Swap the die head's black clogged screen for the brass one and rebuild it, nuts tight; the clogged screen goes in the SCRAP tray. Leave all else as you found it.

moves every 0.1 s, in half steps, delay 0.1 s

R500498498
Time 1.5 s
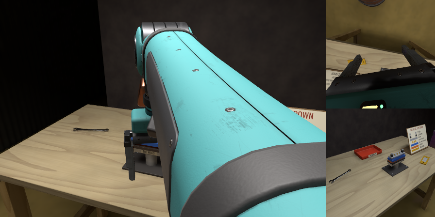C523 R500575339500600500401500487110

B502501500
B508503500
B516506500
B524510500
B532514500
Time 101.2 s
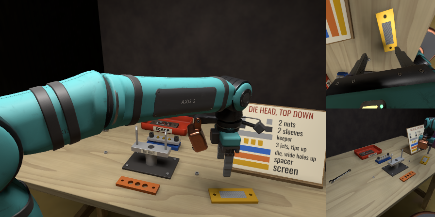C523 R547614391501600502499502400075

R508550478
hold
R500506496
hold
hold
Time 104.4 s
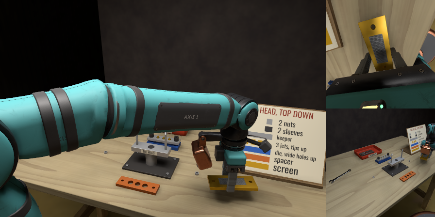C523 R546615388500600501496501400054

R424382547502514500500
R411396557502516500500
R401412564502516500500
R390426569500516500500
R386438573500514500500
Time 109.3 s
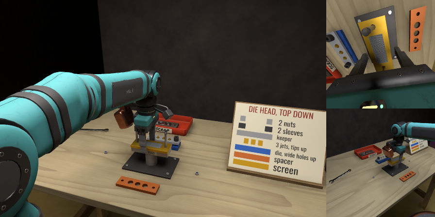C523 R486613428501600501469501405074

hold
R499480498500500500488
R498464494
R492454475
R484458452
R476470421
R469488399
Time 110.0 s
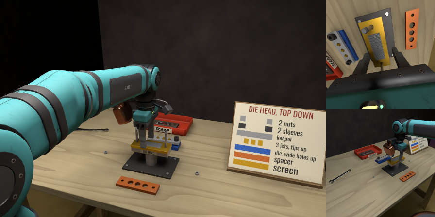C523 R485607424501600501469501405062

R465514387
R466538389
R471564404500498500500
R476580426
R484582451
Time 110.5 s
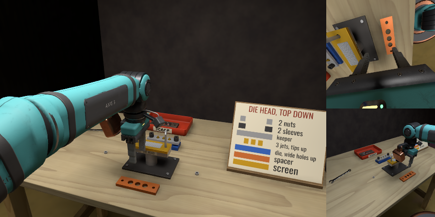C523 R478612403501600501469502405062

R491572473
R498546488
hold
hold
hold
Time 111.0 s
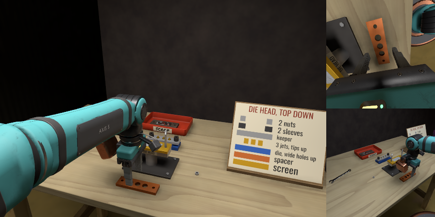C523 R477624398501600501470502405062

hold
R500518500
R500536500500502500500
R499546498
R499538498
R499522498
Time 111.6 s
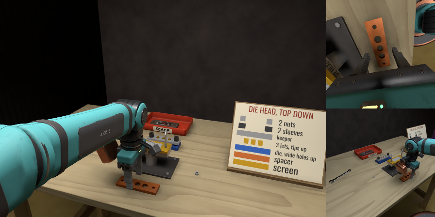C523 R477629398501600501469501405062

hold
hold
hold
R499498498500500500460
R499498498500500500460
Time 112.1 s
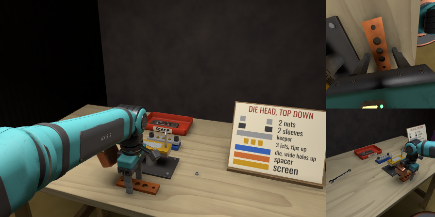C523 R476632398501600501469501405058

R499498498500500500460
R502498499500500500460
hold
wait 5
R502476499
R503448501
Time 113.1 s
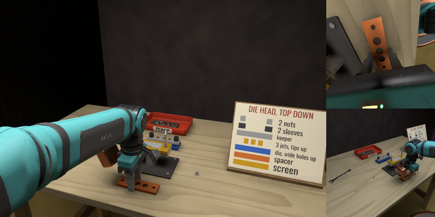C523 R477632398501600501469501405040

R504408505
R504380511
R507364523
R512362536
R518370555
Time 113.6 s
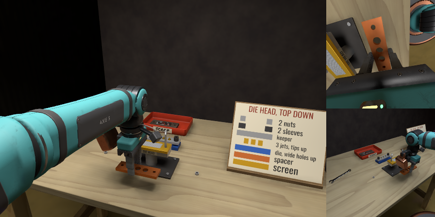C523 R477612401501600501469501405040

R524380572
R531400593
R536422604
R536452602
R531478589
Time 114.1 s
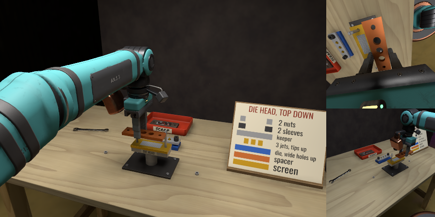C523 R483590418501600501469501405040

R519502559
R510512530
R503512510
hold
hold
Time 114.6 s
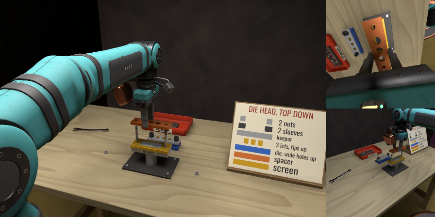C523 R486591428501600501469501405040

hold
R499496498
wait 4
R499496496
hold
hold
R497500499
R497504499
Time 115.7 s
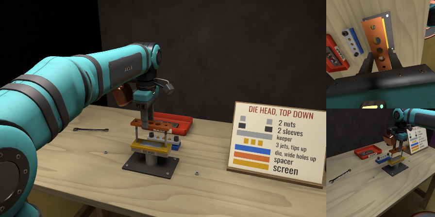C523 R486592428501600501469501405040

R497510499
R499514496
R499520496
R499522496
R499522498
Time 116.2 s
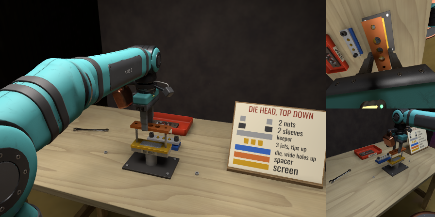C523 R486595428501600501469501405040

R499518498
hold
hold
R499498498
hold
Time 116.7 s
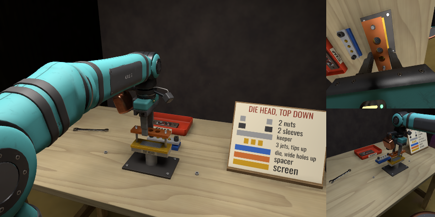C523 R486599428501600501469501405040

hold
R499514498
R499534498
R499552498
R499554498
R499544498
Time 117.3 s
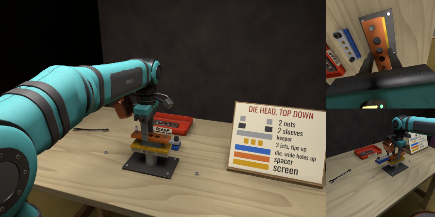C523 R486606428501600501469501405040

R499528498
hold
R499502498
hold
hold
R499500498502500499520
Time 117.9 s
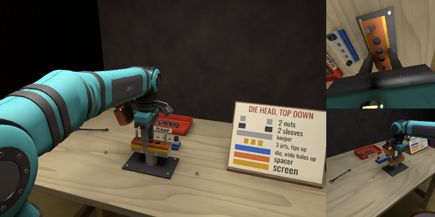C523 R486610428501600501469501405040

hold
hold
hold
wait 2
R501480497500500500512
R503462501
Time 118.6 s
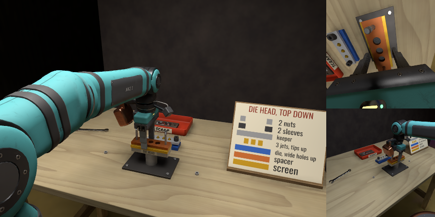C523 R486610428501600502469502405062

R508448518
R518450541
R530466572
R540484596
R546506609
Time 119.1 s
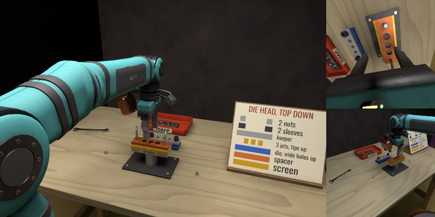C523 R490602438501600502469502405072

R547522611500498500500
R545540605
R539552594
R528558569
R517556541
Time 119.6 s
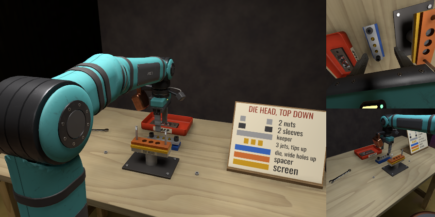C523 R499610459501600501470501405072

R507538517
hold
hold
hold
hold
hold
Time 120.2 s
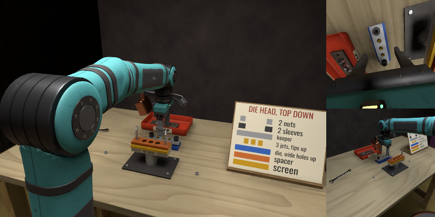C523 R500615462501600501470502405072

hold
R497496499
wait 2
R497512499
R497528499
R497548499
R497558499
R499560498
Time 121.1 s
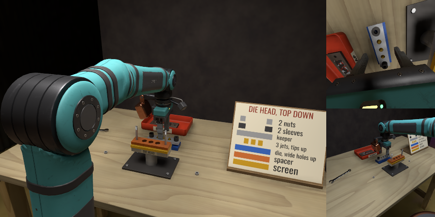C523 R500622462501600501470501405072

R499556498
R499544498
R499532498
hold
hold
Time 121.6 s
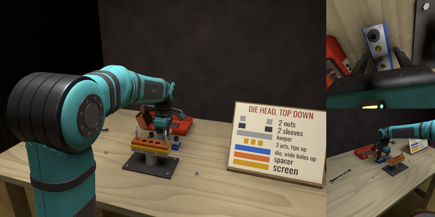C523 R500631462501600501470501405072

R497500499
hold
hold
hold
R499496496500500500460
R499496496500500500460
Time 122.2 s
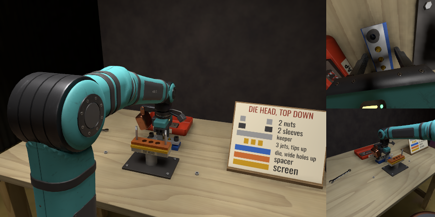C523 R500631462501600501470502405062

R499496498500500500460
R499496498500500500490
R499496498500500500490
R499496498500500500490
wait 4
R497482499
R497464497
R497438497
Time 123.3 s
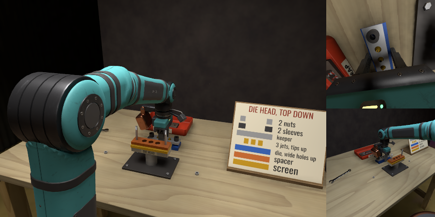C523 R500631462501600501470501405052

R498418492
R495398485
R493384477
R487380466
R484382455
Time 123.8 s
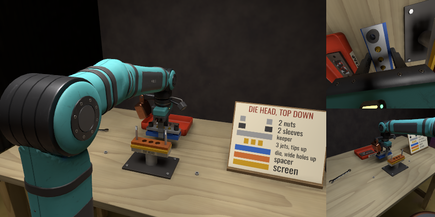C523 R499613460501600501470501405052

R479392442
R477400428
R473412414
R470428405
R467446401500502500500
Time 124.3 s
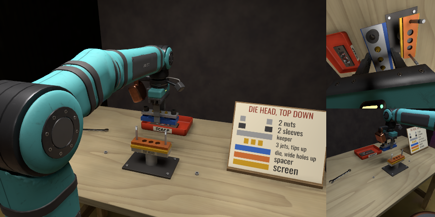C523 R495593446501600501470502405052

R467464403
R471480417
R478496433
R486506456
R492514475
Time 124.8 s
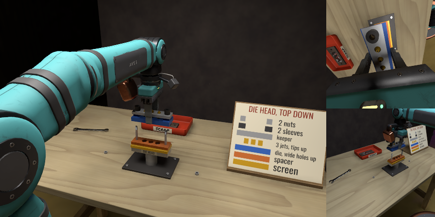C523 R489589429501600501469502405052

R496510489
hold
hold
hold
R499498498
R499502498
